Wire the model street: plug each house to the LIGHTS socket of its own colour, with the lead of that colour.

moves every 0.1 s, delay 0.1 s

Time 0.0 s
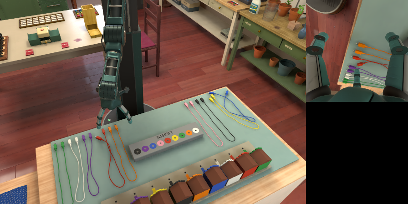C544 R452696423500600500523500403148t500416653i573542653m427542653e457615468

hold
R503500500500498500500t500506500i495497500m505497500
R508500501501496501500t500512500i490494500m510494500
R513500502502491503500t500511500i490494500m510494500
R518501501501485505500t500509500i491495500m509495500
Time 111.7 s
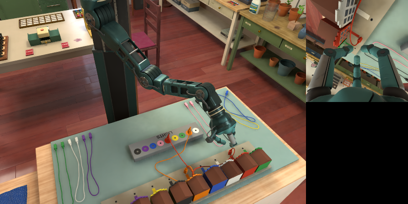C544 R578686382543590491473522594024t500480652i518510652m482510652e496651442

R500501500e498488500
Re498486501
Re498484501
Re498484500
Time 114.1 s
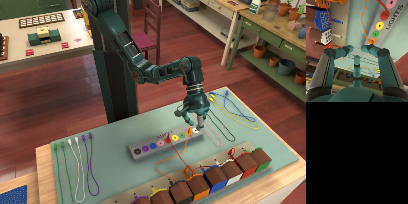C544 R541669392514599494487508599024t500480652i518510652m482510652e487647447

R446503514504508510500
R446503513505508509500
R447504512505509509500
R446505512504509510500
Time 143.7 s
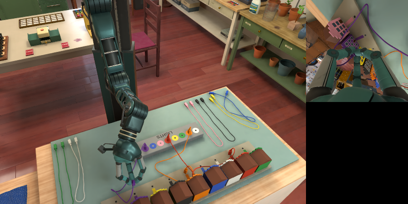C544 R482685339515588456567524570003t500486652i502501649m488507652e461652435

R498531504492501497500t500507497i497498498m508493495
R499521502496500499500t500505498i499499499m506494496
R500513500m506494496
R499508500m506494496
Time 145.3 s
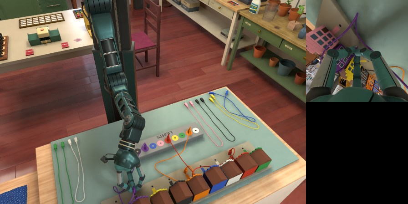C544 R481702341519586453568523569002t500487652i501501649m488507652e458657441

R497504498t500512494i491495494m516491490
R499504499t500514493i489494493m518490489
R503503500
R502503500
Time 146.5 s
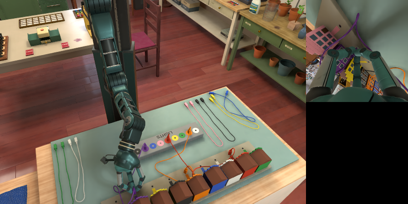C544 R481702340519586453568523569001t500487652i500500648m488507652e458657440

R500511500498500500500
R500512500499500499500
R500511498502500498500
R499510496506500497500
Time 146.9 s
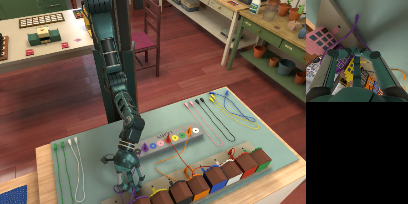C544 R481703340520584450569524568001t500487652i500500648m488507652e457658442

R501510496507500501500
R503510496505500505500
R503511498500500507500
R503511500497500506500
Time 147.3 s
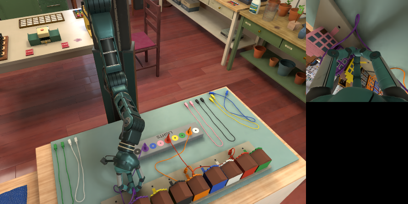C544 R481703340518587454568522570001t500487652i500500648m489507652e458656439

R501512500499500501500
R500511498502500497500
hold
R500511498502500499500
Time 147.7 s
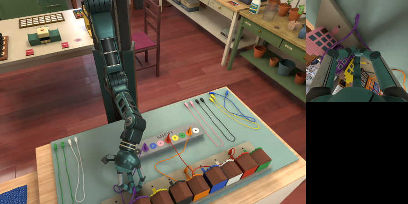C544 R481703340518586452568524569001t500487652i500500648m488507652e458657440

hold
hold
R501511499499500500500t500518491i485491489m523487485
R500511499498499499500t500518490i485491488m523487484
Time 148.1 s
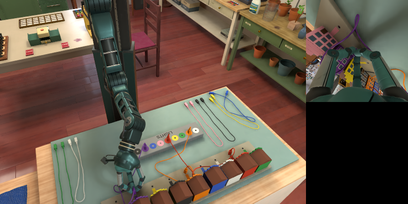C544 R481703340519586452568524569001t500487652i500500648m489507652e458657440

R499511498502499497500
R499511496506500497500
R501511496507500501500
R503511497505500505500
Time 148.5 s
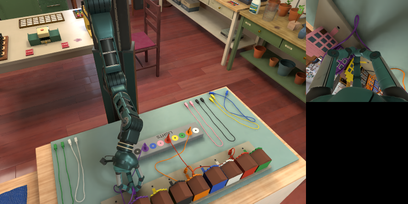C544 R481704340522585452569521569001t500487652i500500648m489507652e457657441

R503512498501500507500
R503512499497500506500
R502513499499500501500
R500513498502500497500
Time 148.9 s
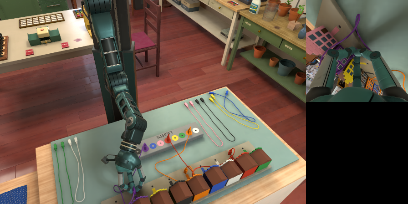C544 R481704340516586451567527569001t500487652i500500648m489507652e458656440

hold
R500512498502500499500
hold
hold
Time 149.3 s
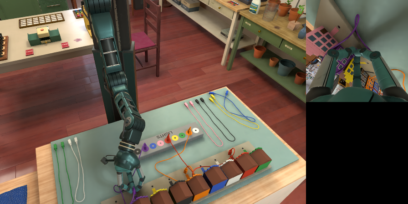C544 R481704340519586452568524569001t500487651i500500648m489507652e458657440

R501513499499500500500t500519489i484491487m524486483
R500513499498500499500t500520489i483490486m525485482
R499513498502500497500
R499512497507500497500
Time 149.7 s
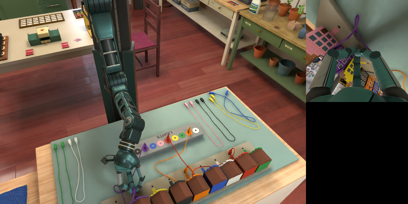C544 R481704340520584449568525569001t500487652i500500648m489507652e457658442

R501512496507500501500
R502512497505500505500
R503512499501500507500
R503511500498500506500
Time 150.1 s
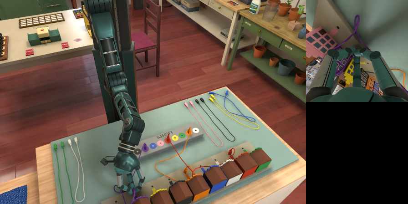C544 R481704340518587454568522570001t500487652i500500648m489507652e458656439

R501511499498500501500
R499511498501500497500
R499511498502500497500
hold
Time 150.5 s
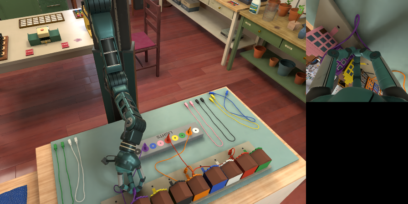C544 R481704340518586452568525569001t500488652i500500648m489507652e458657440

hold
R500504499502500500500
R500498499
R500498499
R500498500
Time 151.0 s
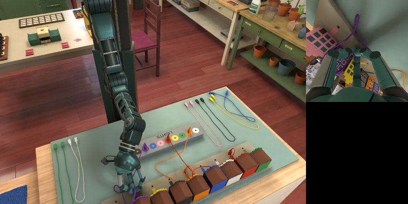C544 R481704340518586453568523570001t500487652i500500648m489507652e458657440

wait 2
R500499500
Rt500514492i490494492m519489488
Rt500502497i505503500m505497496
Rt500493500i516509504m495503500
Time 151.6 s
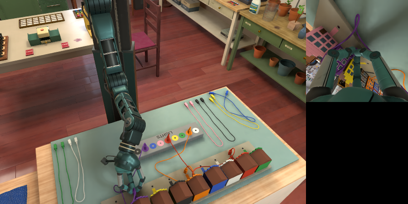C544 R481704340518587454568523570001t500487652i500500648m489507652e458657440

R500497501t500493501i518511505m494504501
R499496501t500493501m493504501
R499498501t500497501i506504502m496502501
R499499500i502501500m499501500
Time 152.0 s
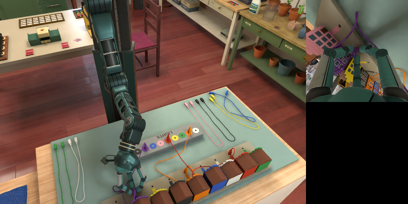C544 R481703340518586453568523570022t500480652i516509652m483510652e458657440

Rt500501500
R500500500
hold
hold
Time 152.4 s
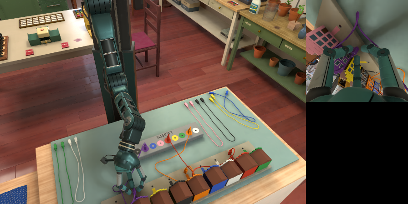C544 R481703340518587453568523570025t500480652i518510652m482511653e458657440

R499492504501500500500
R498482506502500501500
R498469507507500503500
R498460507512499505500
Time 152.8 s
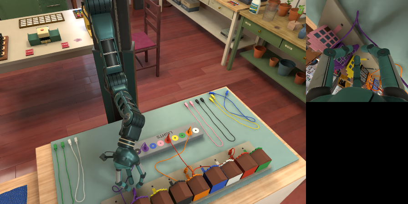C544 R480699341518587454568523570025t500480652i518510652m482511653e457657441

R497452507516499506500
R493452509517499507500
R486456516518498507500
R477464524519498507500
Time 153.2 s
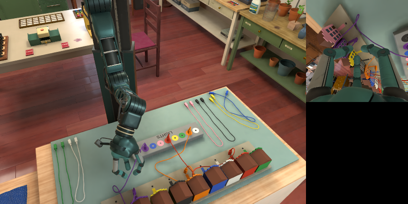C544 R478679346509597476565513575025t500480652i518510652m482511653e461650432

R469476531518498508500
R464487536518498508500
R461497537518499508500
R460502537518499507500
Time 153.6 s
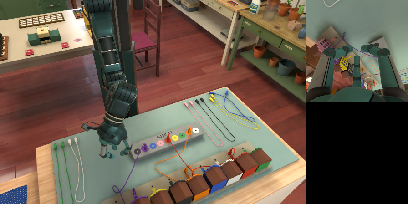C544 R464670360499600501562500579025t500480652i518510652m482511653e459646427

R460507536518499507500
R459509534518499508500
R459514531518499508500
R458519528518499507500
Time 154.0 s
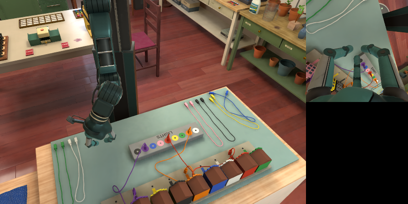C544 R447673375488596526562487578025t500480652i518510652m482511653e453649429

R458526523517498507500
R459531518517498507500
R461536514517499507500
R463538511516499507500
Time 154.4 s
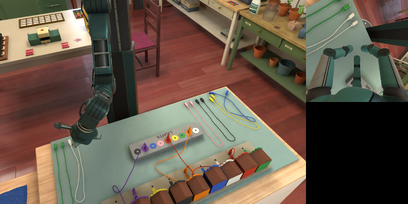C544 R429684385478584549562473574025t500480652i518510652m482511653e447653432

R467537510515499507500
R473533510512499506500
R482526509508499503500
R491520509504499502500
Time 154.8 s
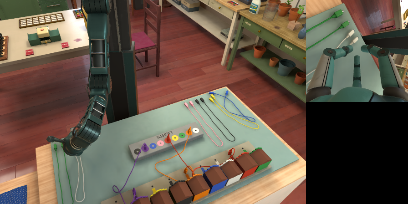C544 R416698390470570565564464568025t500480652i518510652m482511653e442652431

R496512506
R498507504
R499503502
hold
